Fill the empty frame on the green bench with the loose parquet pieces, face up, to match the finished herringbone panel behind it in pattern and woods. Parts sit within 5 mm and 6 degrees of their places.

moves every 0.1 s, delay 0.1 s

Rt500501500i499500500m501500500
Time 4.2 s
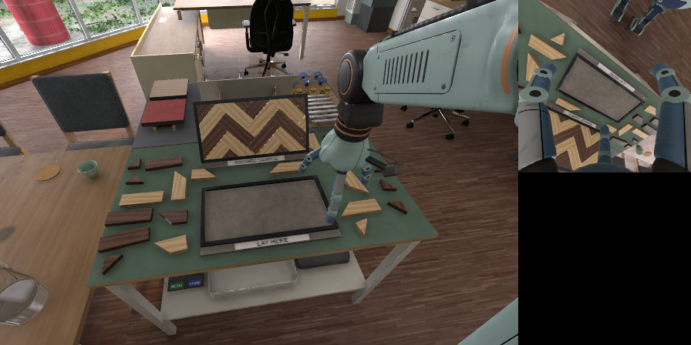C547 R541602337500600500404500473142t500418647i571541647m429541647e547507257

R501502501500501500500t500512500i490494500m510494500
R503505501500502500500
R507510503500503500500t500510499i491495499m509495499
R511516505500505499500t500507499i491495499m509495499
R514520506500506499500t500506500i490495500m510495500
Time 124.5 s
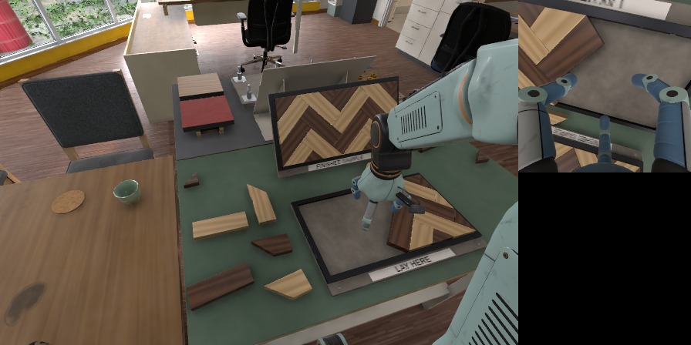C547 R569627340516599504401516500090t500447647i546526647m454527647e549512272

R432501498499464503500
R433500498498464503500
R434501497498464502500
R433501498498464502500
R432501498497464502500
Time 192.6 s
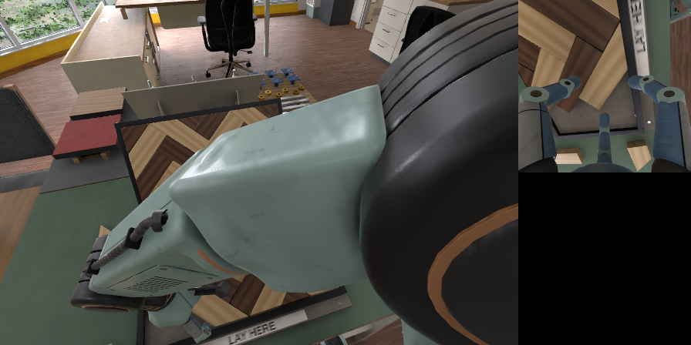C547 R469633288515598513453519414078t500453646i541524647m459523647e522515265

R510494507499512501500
R521489515500523501500t500512500i489494500m511494500
R534485523500537501500t500503499i495497499m505497499
R542488529500546502500t500505498i493496498m507496498
R547494532501550502500t500502499i498499499m503499499
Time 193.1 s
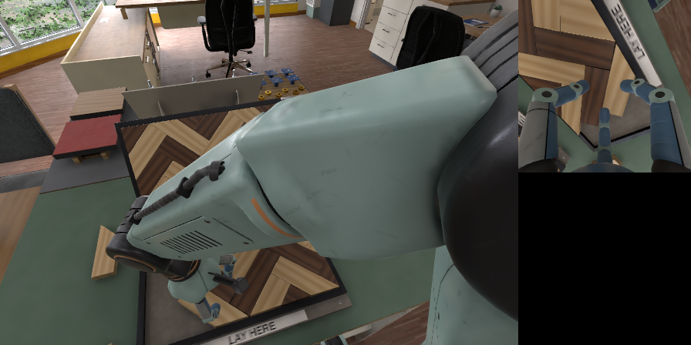C547 R480628295517598505420517442052t500466646i529517646m471517647e530513266

R549499532501550502500t500505499i496497499m505498499
R549501533501551502500t500498501i502501501m499501501
R549501533502551501500t500501500i497498500m503498500
R550501533502550500500t500499501i501501501m498501501
R549501532503550500500
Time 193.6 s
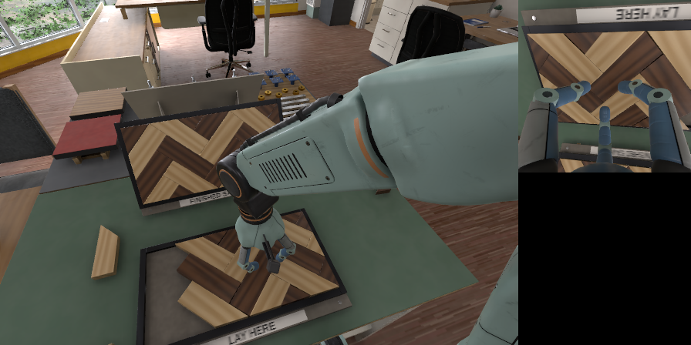C547 R507628312510599492407513534045t500468646i526515646m475515646e541510265

R549502532503550499500
R549502532503551499500
R549501532503550498500m499500500
R549501532503550498500i501500500
R549501533503551498500
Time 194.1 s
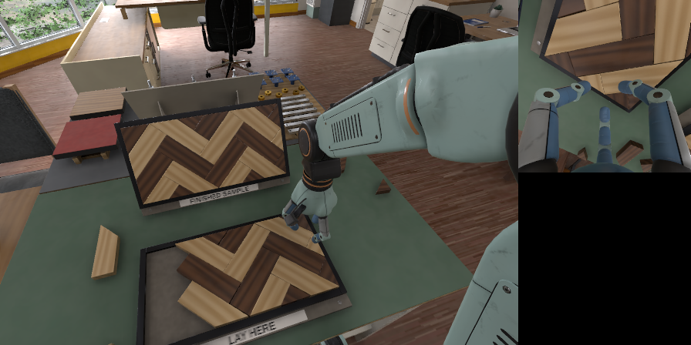C547 R533628329502599490475510596047t500468647i527516647m473516647e544511268

R549500533502551497500
R549501532501550496500
R549501532501550496500
R548501532501550496500
R548501532501550496500
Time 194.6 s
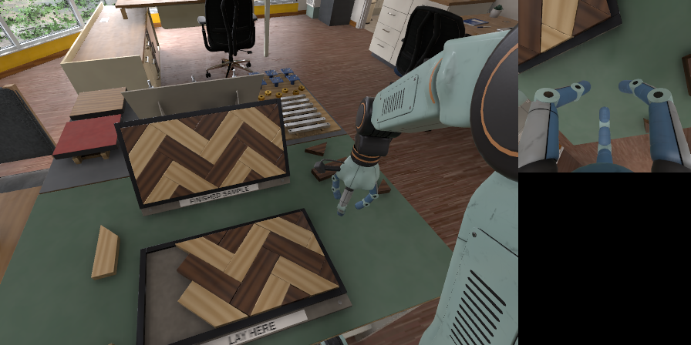C547 R560628347498600493567507574048t500468647i528516647m472516647e549515280

R549501532500550496500
R549501532500550497500
R549501533499551497500
R547508531499550497500
R543520528499547497500
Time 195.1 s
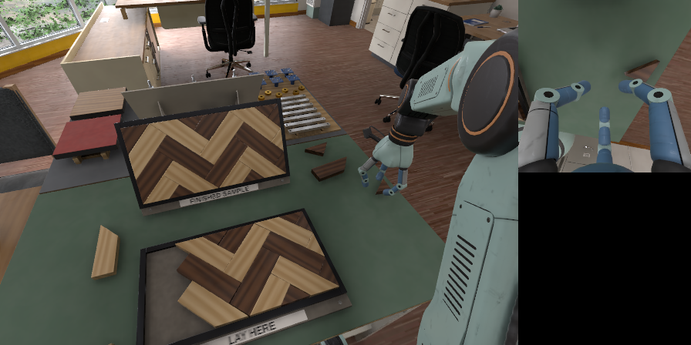C547 R587628364496600494599503487048t500468647i528516647m472516647e560524295

R533525522499537498500
R522522515499525499500
R511514508500514499500
R503506503
hold
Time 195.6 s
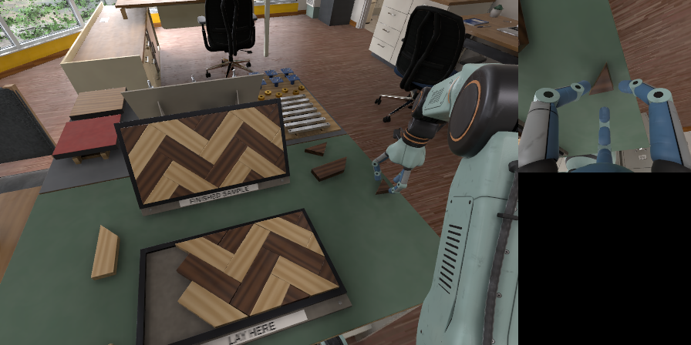C547 R600638372495600494580501440048t500468647i528516647m472516647e570536307

hold
hold
hold
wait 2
R499505502500499500500t500505500i496498500m505498500
R499509503500498500500
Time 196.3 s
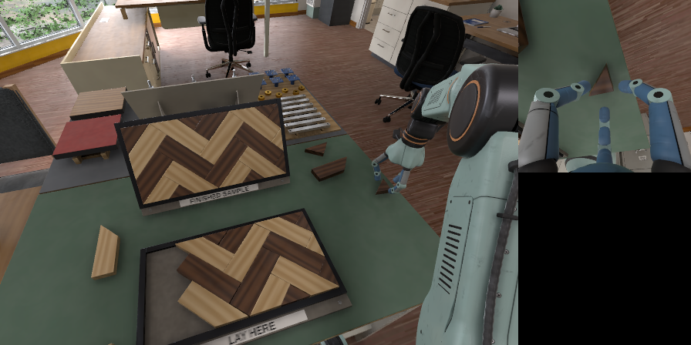C547 R600638373495600494580501440048t500468647i528516647m472516647e570536307

R499511502t500505500i496498500m504497500
R500511501t500505500i496498500m504497500
R500509501t500505500i496498500m504497500
R500505500t500505500i496498500m505498500
Rt500505500i496498500m505498500
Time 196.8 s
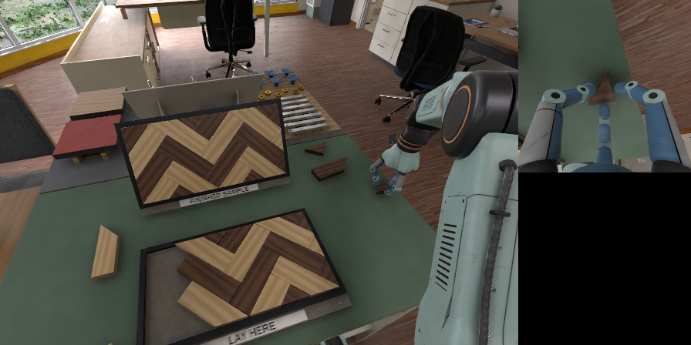C547 R600644374495600494581500442032t500477647i522513647m479512647e570539309

R500500500t500505500i496497500m505497500
Rt500501500i496497500m500499500
Rt500502499i497498499m503497498
R500499500t500504498i495497497m506496497
R500493500i497498498m506497498
R499484499500499500500m505498498
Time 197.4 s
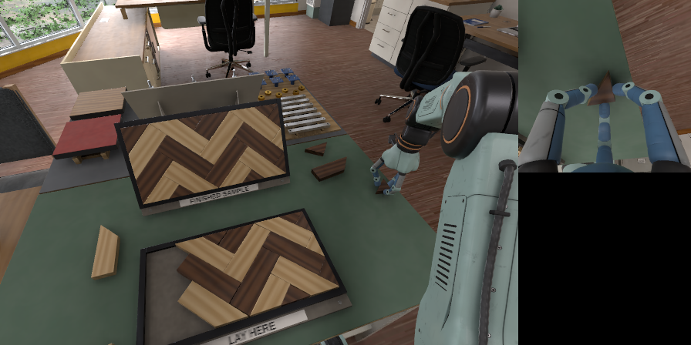C547 R600644374495600494581500442026t500479647i519511647m482510647e570539309

R493474495499495500500
R484468489499491500500i496498498m504497498
R470469479499483500500
R458475470498476500500
R451486465497474499500
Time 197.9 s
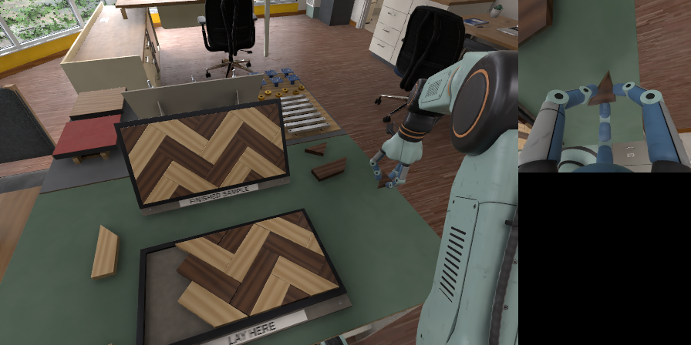C547 R592630368496600493589500455026t500480647i519511646m482511647e564530301

R447495463497473499500
R446499462497472500500
R446499462497471500500
R445499462497471499500
R445500462497472499500
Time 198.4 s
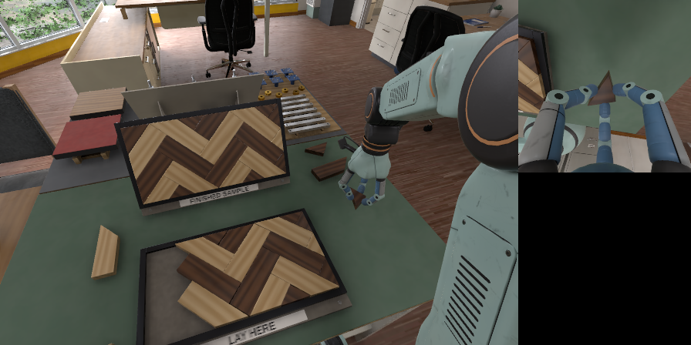C547 R564626348504599489600497506026t500480647i519511646m482511647e550517284

R446500462498473500500
R446499461498472500500
R445499462498472499500
R445500461498472499500
R445500461498472499500
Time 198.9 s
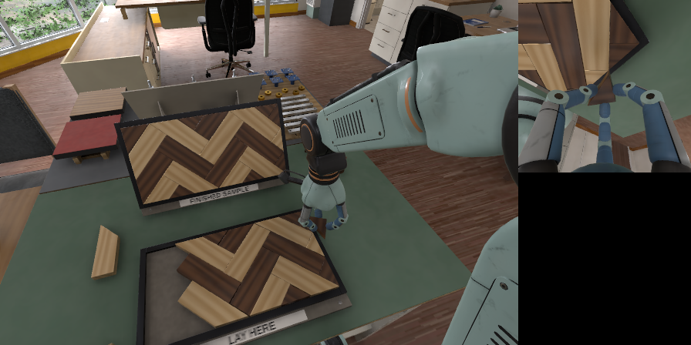C547 R535626328513599490583495556026t500480647i519511646m482511647e544511268

R445499461498472499500
R445500461499472499500
R445500461499472499500
R444500460499472499500
R445500461499472499500
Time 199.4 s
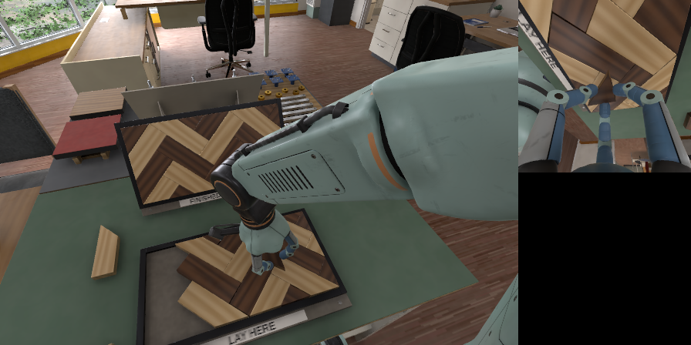C547 R505626307521598498542493590026t500480647i519511646m482511647e542510263

R445500461499472499500
R446501461500472499500i497496499m504496498
R450509463500474499500
R455517467500476500500
R468517477500482500500
